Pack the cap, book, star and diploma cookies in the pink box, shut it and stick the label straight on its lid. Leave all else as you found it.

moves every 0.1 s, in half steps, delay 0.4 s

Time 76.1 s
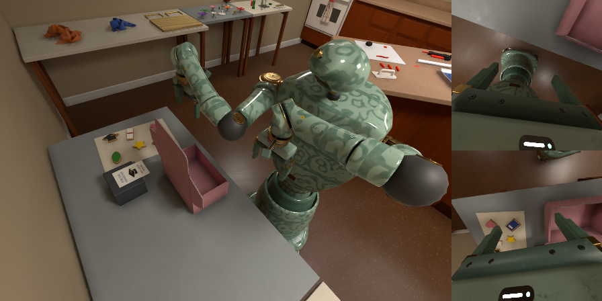C547 R473641427501600500568499427110e514613375 L548644360501600499433501574110e591577304

hold
R502492501 L502492501e506482508
R503478503e505480505 L501478502e516454519
R503460503499500502500e510464511 L503460503499500502500e522432526
R503448503e511454513 L503448503e524426527
R502442501e511448513 L501442502e524428527
R500450500e509454513 L500450500e517442521
R498456499e510460511 L498456499e514448518
R500468500e508470510 L498468499e509456515
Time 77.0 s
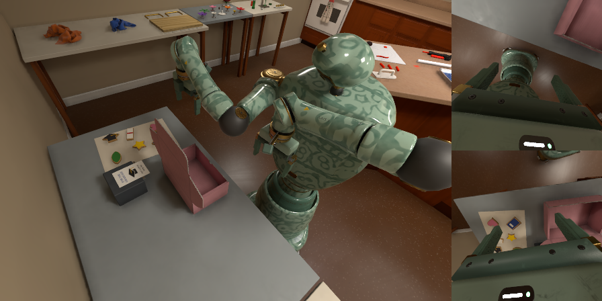C547 R473635428500600500568500427110e515609376 L548639360500600499433501574110e594569307

R500482500e506484508 L501482498e504468509
R498496499 L501496498
R499502498501500498500
L500500500
R502496501
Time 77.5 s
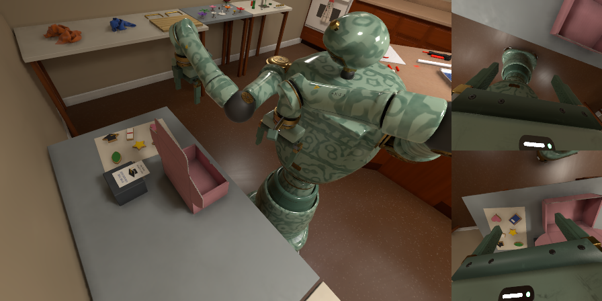C547 R473623428500600500568500427110e518597379 L548627360500600499433501574110e598553313

hold
L515500473
L534504434
L548508411
L552508406
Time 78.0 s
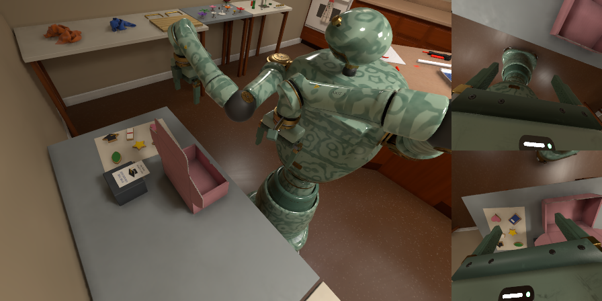C547 R473624427501600500568499427110e518597380 L547627360500600499433500574110e598552313

L549506407
L550506405
L550508404
L552508404
L552508406
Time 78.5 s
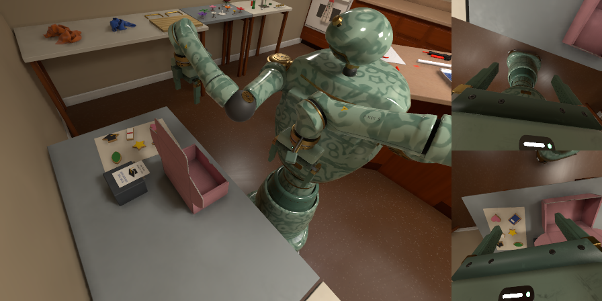C547 R473624427501600500568499427110e518597380 L557629342500600500433500574110e611555301

L550506405498498499500
L550508405
L550508405
L549508407
L548506411
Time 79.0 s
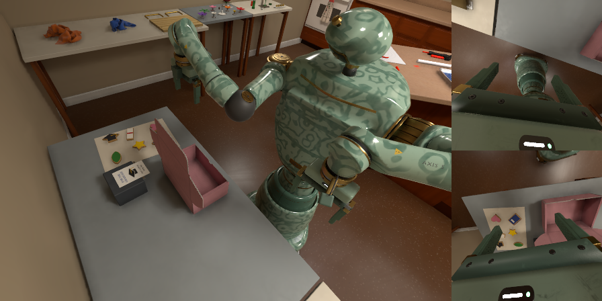C547 R473624427501600500568499427110e518597380 L570631317500600500433500574110e633563289

L536504433
L517502465
hold
L500498500
hold
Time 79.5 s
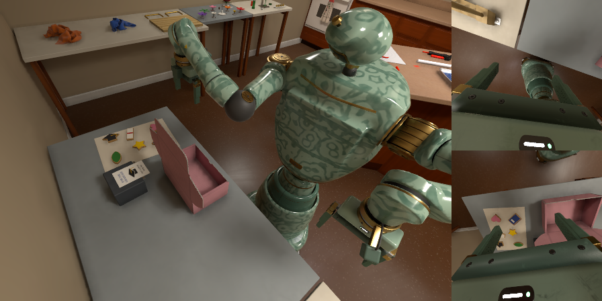C547 R473624427501600500568499427110e518597380 L583634294500600500432500573110e653573285

hold
hold
hold
hold
hold
hold
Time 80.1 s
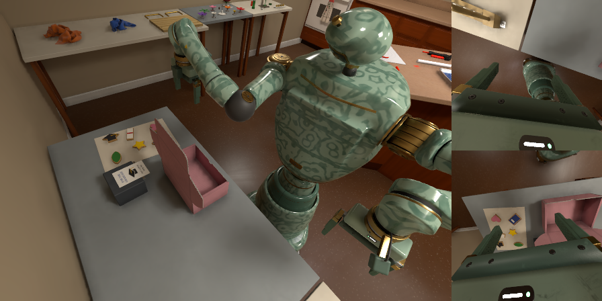C547 R473624427501600500568499427110e518597380 L584634291500600500432500573110e656574285

R499496504499500502500
R496494507501500504500
R493488511503500505500
R491484512504500507500
R488480515506498510500
R485478517507498512500
R484472521510500515500
R483466525512500516500e485516510
R483460526514498518500e479516515
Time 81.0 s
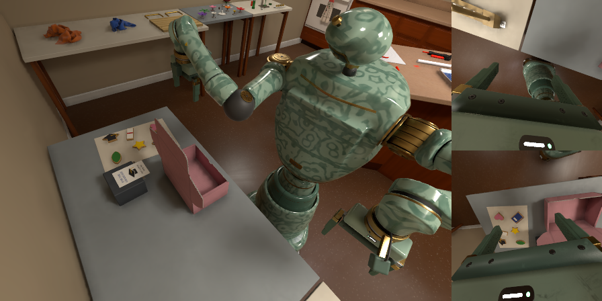C547 R472621429497600502568503427110e517597380 L584634291500600500432500573110e656574285

R480456528516496519500
R480452528517496521500
R480444528519496522500
R483440526523496523500e479518517
R485434525527494524500e476524521
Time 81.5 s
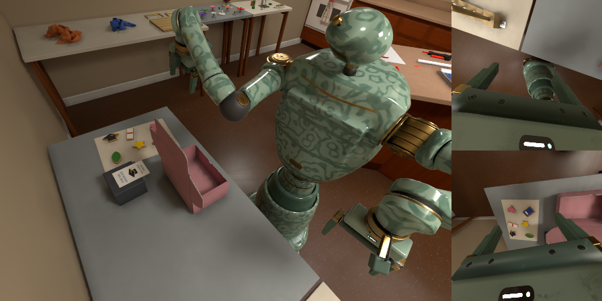C547 R467614435484598511567519429110e514600383 L584634291500600500432500573110e656574285

R486432521529492524500e476524521
R490426516533492525500e478522521
R491422510537492524500e477524523
R495418503541490523500e476526527
R498418493544488522500e476528529
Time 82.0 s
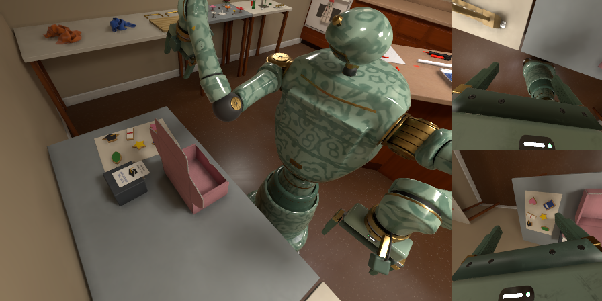C547 R462599442464589528564545438110e509603387 L584634291500600500432500573110e656574285

R501416482548488521500e477530531
R504420470553486520500e477532531
R505424456557486519500e479534534
R507432442562486516500e481536534
R509440428566486515500e479536540
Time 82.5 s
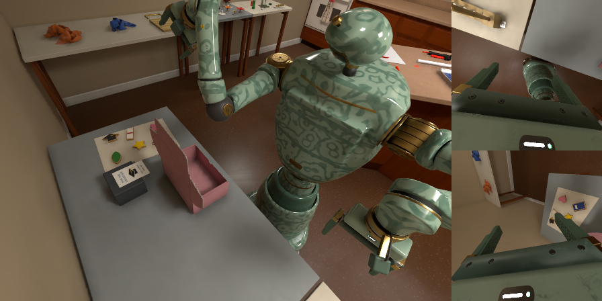C547 R460578443444566550556575464110e503609393 L584634291500600500432500573110e656574285

R512454416569486512500e478538546
R513468410574490509500e478538552
R515482411580498509500e475538564
R516494430586512510500e469538585
R520498462587532517500e465532609
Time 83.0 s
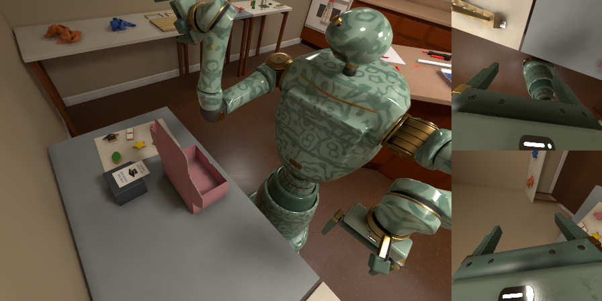C547 R462559430429523566543589515110e498618401 L584634291500600500432500573110e656574285

R526494496580548527500e465520625
R534488519571556535500e469506635
R543486524568558541500
R556492515569560545500
R570506494575560553500e502486643
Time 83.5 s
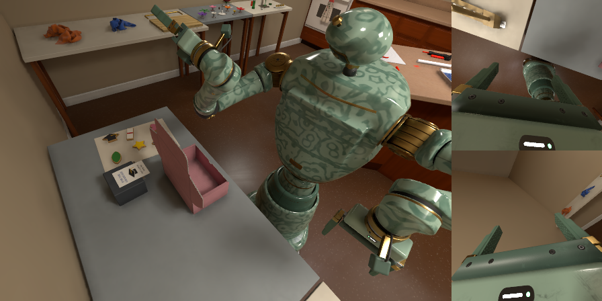C547 R466555411434466567541559570110e491627420 L584634291500600500432500573110e656574285

R582528462588560560500e515484640
R585550427594558558500e523482624
R569560402589560546500e525480595
R538552396574562532500e519480563
R506540398564570525500e513478545
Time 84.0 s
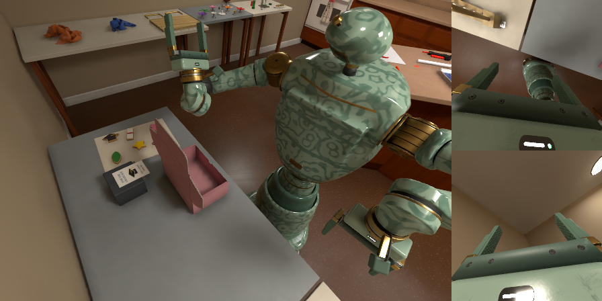C547 R479553413491412546563531572110e486626456 L584634291500600500432500573110e656574285

R477526405553576520500e506474531
R455514412547580518500e503472521
R442508421545580518500e500470515
R438510430544576522500e499470512
R440516439549570525500e498472508
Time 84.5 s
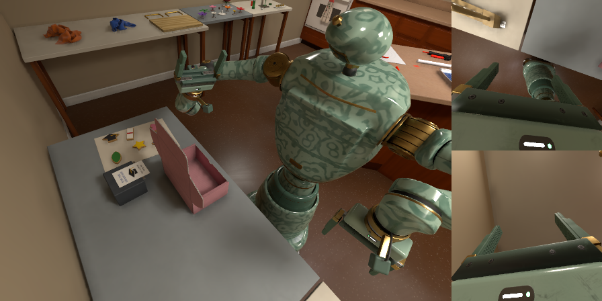C547 R492566390528410468589512544110e491622479 L584634291500600500432500573110e656574285

R446524447554560531500e499472512
R460536456559550534500e499468510
R473544468561538537500e501468513
R489552479563524537500e503474511
R503556488563510535500e502476509
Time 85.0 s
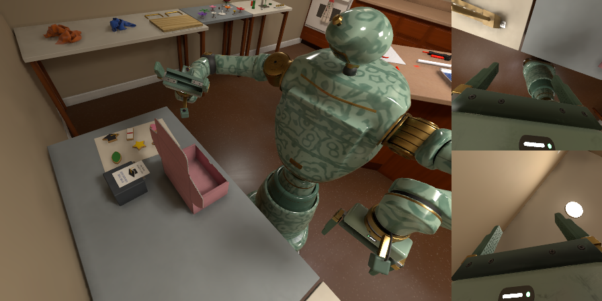C547 R477570370503436423596524484110e491615482 L584634291500600500432500573110e656574285

R513562497563500529500e502476509
R530564504561488520500e500476506
R534566513559484505500e498478499
R537566518557484488500e497476497
R535566524556488469500e493476488
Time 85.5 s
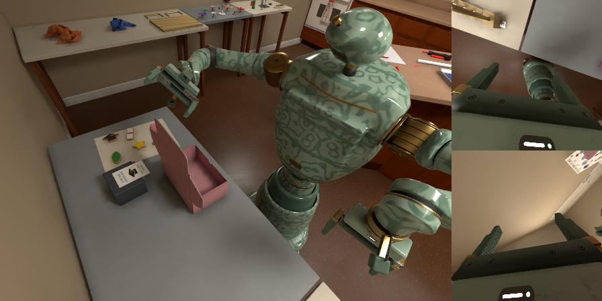C547 R471583362490484402575563482110e491608485 L584634291500600500432500573110e656574285

R532562529557498455500e492474490
R524558535557510447500e491476485
R515546537553518448500e493474488
R513538538550524451500e493472486
R508530541549528457500e493474486
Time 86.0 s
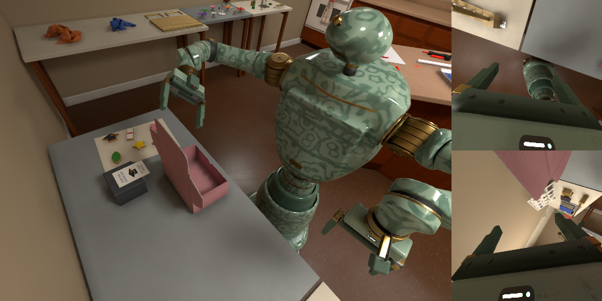C547 R479600365504534406575561525110e491602485 L584634291500600500432500573110e656574285

R503524544548532465500e495472488
R498520547545534470500e496470491
R498514549544534474500e498472491
R495510550541534478500e500472492 Le500500500
R491506549539536483500e502474494
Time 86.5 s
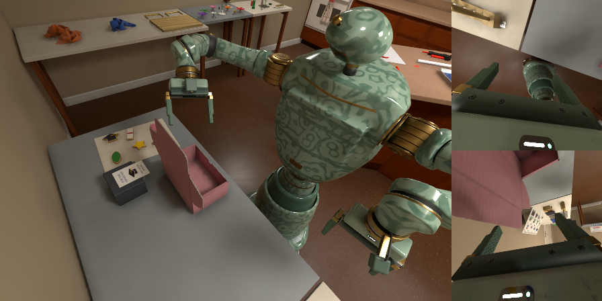C547 R484612374515569429596507527110e489595482 L584634291500600500432500573110e656574285

R489500549536536489500e503476497
R489496549534534490500e503472495
R487494548531534494500e505472497
R488492546530534495500
R486490544527532499500
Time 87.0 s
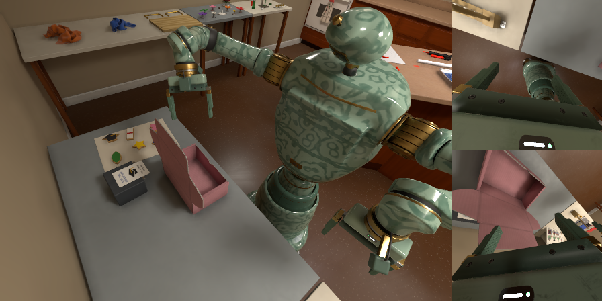C547 R482616387514588455598481493110e489588480 L584634291500600500432500573110e656574285

R485488542525530500500
R487488540520528501500
R488488536518526503500
R488488532516524502500
R488488530516520502500
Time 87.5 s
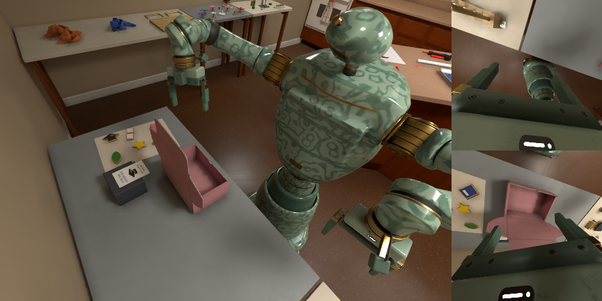C547 R479615399509597477589482458110e490582480 L584634291500600500432500573110e656574285

R491488527514518504500
R492488523511516505500
R495490519508514502500
R494492517508512502500
R495494513505508503500
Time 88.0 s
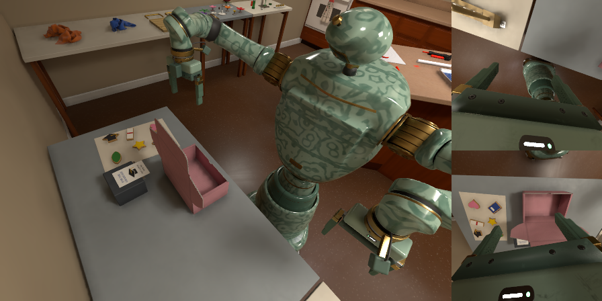C547 R475612408504600492577492437110e492578480 L584634291500600500432500573110e656574285

R498496508503506503500
hold
R501498502
hold
hold
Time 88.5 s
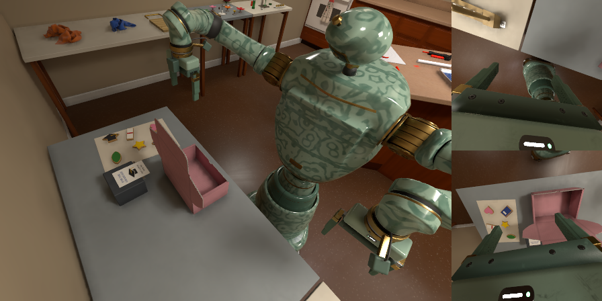C547 R473610413500600499569499428110e493576480 L584634291500600500432500573110e656574285

hold
B500496502
B501489504
B502481507
B503472510
B503465514
B503459516
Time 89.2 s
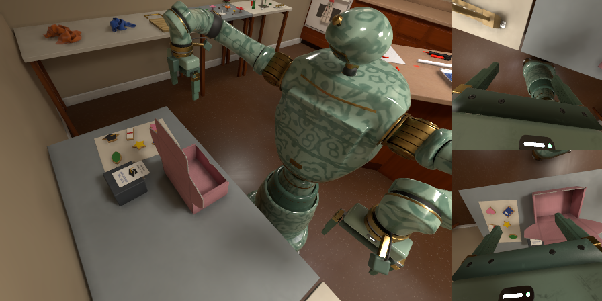C547 R473609414500600500568500427110e492576481 L584634292500600500432500573110e655574286

B504453518
B505447520
B506443522
R497500501 B506440523
B506437524
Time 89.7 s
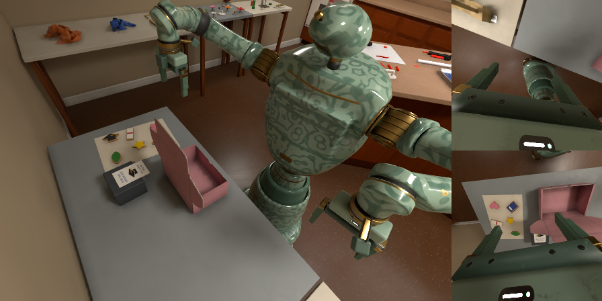C547 R462609418500600500571500430110e479576486 L577634301500600500429500571110e649574297

B506437524
B507438524
B507438524
B506440523
B505444522
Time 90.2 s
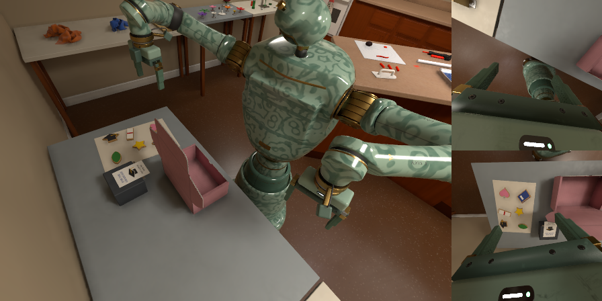C547 R439609426500600500576500435110e450576494 L564634318500600500424500565110e636574320

B505448520
B504453518
B504460515
L503500499 B503466513
B502473510
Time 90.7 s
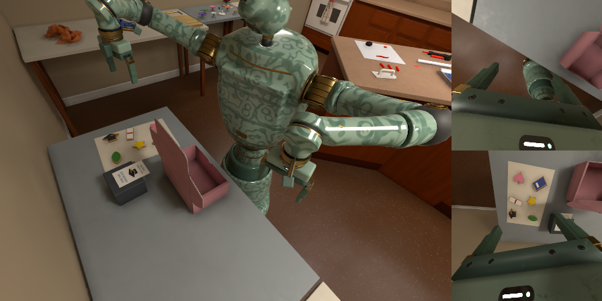C547 R414610432500600500582500442110e420576501 L547634335500600500418501558110e619574343

B501481507
B501489504
hold
hold
hold
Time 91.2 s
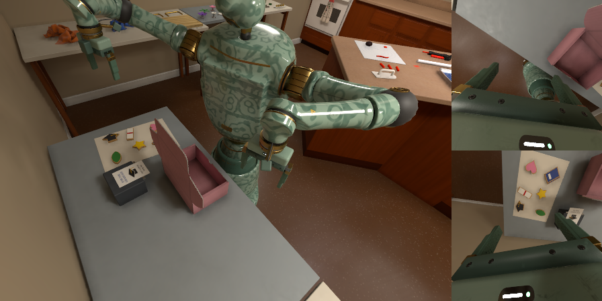C547 R398609434500600500585500447110e400576504 L537634344500600500415501553110e608574357

hold
hold
hold
hold
E501500
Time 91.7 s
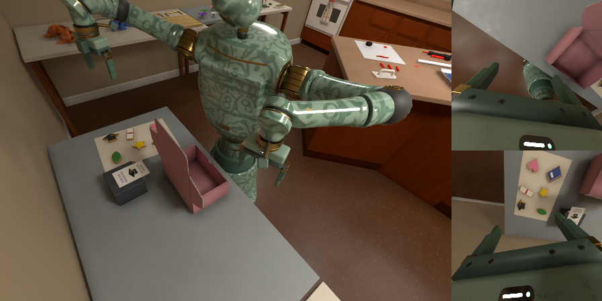C547 R397609434500600500585500447110e398576504 L536634346500600500415500553110e606574359

E516497
E540492
E562487
E565486
E547490
hold
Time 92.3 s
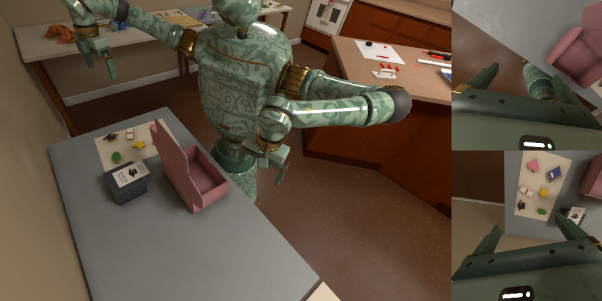C547 R396609434500600500585500447110e398576504 L536634346500600500415500553110e606574359

hold
hold
hold
hold
hold
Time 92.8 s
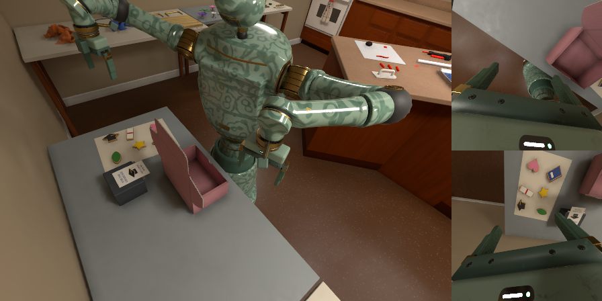C547 R396609434500600500585500447110e398576504 L536634346500600500415500553110e606574359

R490542498497508503497
R479586495496514504500
R473608495494518505497
R472608496494518505500
R475604496494518505497
R476604495493518507500
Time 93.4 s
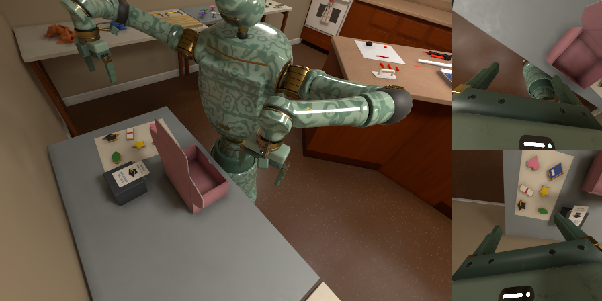C547 R395615434499600499583501444107e397577504 L536634346500600500415500553110e606574359

R475604496493518507497
R475606496493518507500
R475606496493518507497
R475604496493518507500
R473604495494518505497e496518490
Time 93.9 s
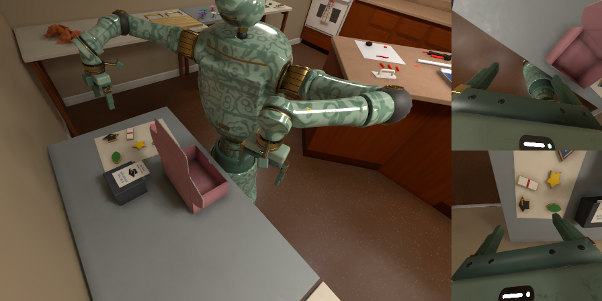C547 R388643432493600495573501431098e395590508 L536634346500600500415500553110e606574359

R475594496493518504500e495514480
R484562498496512504497
R493524498
R499504501499500501497
hold
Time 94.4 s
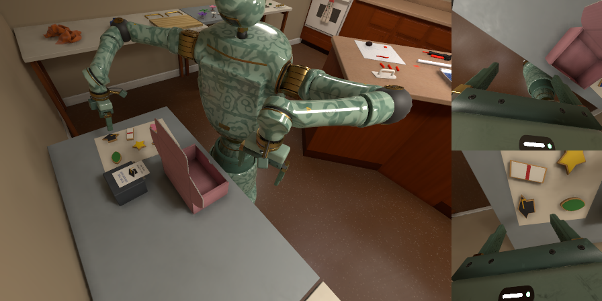C547 R381671431487599491560501420092e394597506 L536634346500600500415500553110e606574359

R500500500500500500497
hold
R500498500500500500497
hold
R501498501500500500497
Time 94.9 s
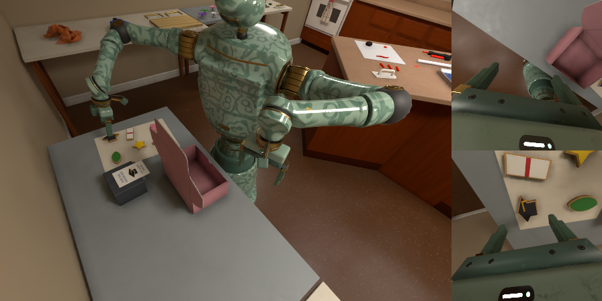C547 R380677431486598490558500418083e394598505 L536634346500600500415500553110e606574359

hold
R500500500500500500497
R503518500
R508548500
R508562500500500500497
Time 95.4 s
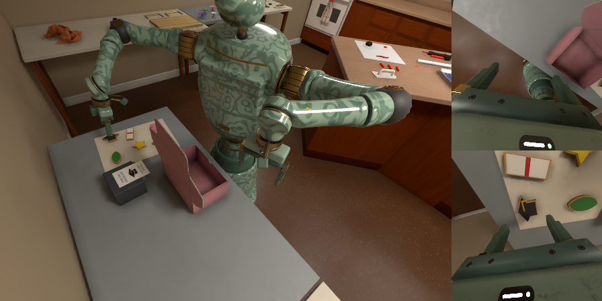C547 R380676431486599490558500418077e394598504 L536634346500600500415500553110e606574359

R506550500
R501530501499500501497
R500514500
R500506500500500500497
hold
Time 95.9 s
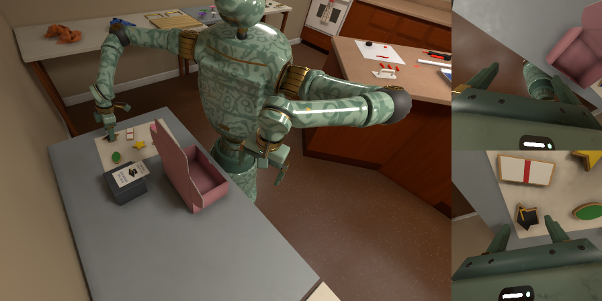C547 R381686431486599491558500418071e393600502 L535634346500600500415500553110e606574359

R501498501500500500497
R501498501
R500498500500500500497
hold
R500498500500500500497
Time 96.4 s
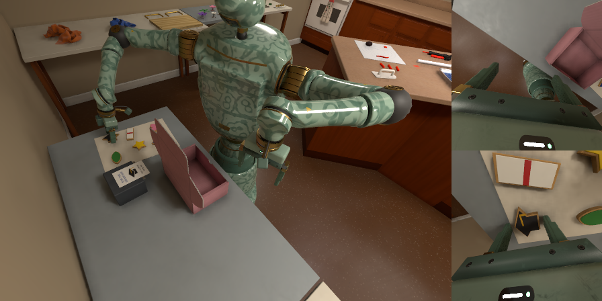C547 R381689431486599491558500418062e393602500 L535634346500600500415500553110e606574359

hold
R501500501500500500497
hold
R500500500500500500497
R500498500
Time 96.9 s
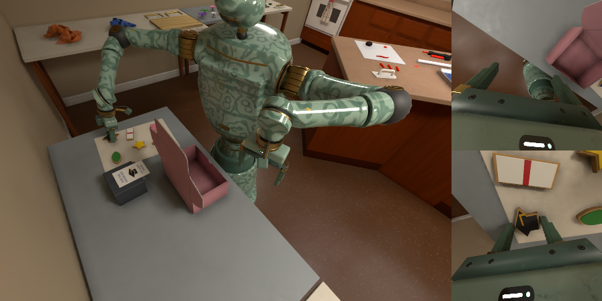C547 R381689431486599491558501418056e393601500 L536634346500600500415500553110e606574359

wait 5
R501498501
hold
hold
hold
R501464501
R506430503
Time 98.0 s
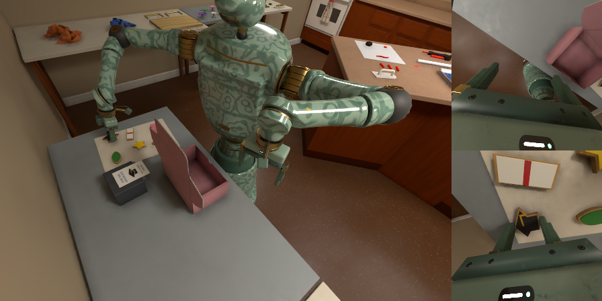C547 R381689431486599491558501418051e393601500 L536634346500600500415500553110e606574359

R528420509
R553430518
R579442525500500500500
R594458524
R603470507500498500500
R606478487e491480459
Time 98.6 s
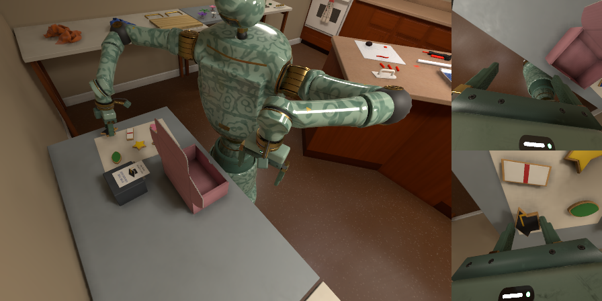C547 R383678432486598490558500418051e394599505 L536634346500600500415500553110e606574359

R606484469e485468426
R603488458e486470403
R602490450e490472388
R603492446500498497500e501470376
R601492446
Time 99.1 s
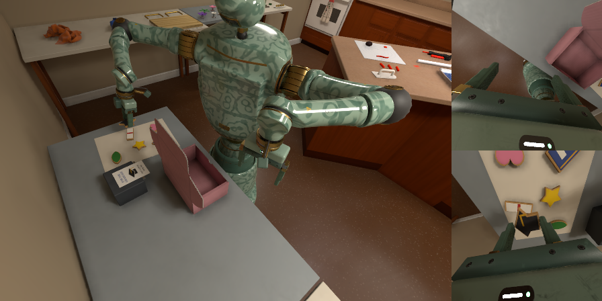C547 R407667434485598490558500419051e395597508 L536634346500600500415500553110e606574359

R598492446
R594492439
R590494432499498499500
R584496423
R576498417
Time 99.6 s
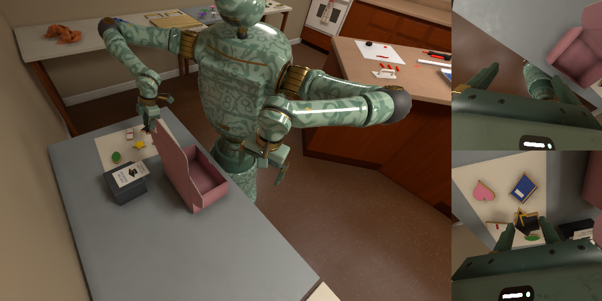C547 R433665422486598490559501419051e394589478 L535634346500600500415501553110e606574359

R568498411
R565498406
R562498403
R561500404
R561500404
